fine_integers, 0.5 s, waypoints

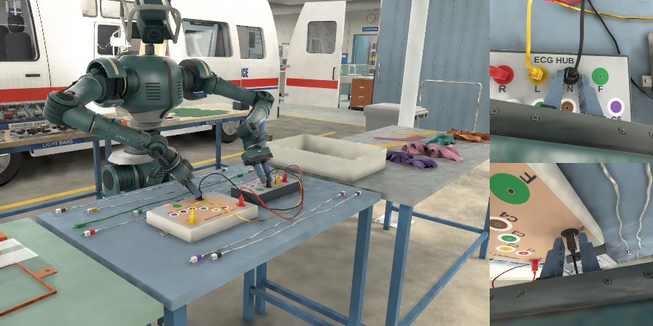R 451 -141 67, 21 56 -80, -94 34 0, 22. L 523 151 67, 60 -10 -80, -19 -98 -2, 22. Base. Camera 1469 -1053 523, -64 73 -25, 75 66 2
45110,-14084,6701,-14768,21053,4902,2182,52253,15058,6696,29235,-2952,9871,2181,0,0,0

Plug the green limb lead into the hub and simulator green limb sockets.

42401,-24199,16308,-18356,23170,846,2182,47007,17707,16073,31484,-9659,4430,2181,14,-1,0
